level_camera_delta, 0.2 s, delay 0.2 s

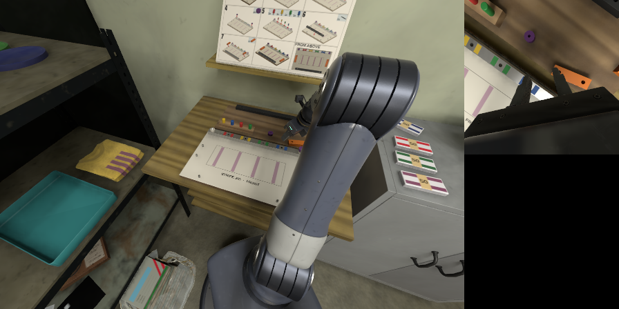R 238 523 554, -18 93 33, 86 -2 52, 41. Base. Camera 601, 0 76 65, 100 0 0

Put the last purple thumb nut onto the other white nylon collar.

R462512552527503517500
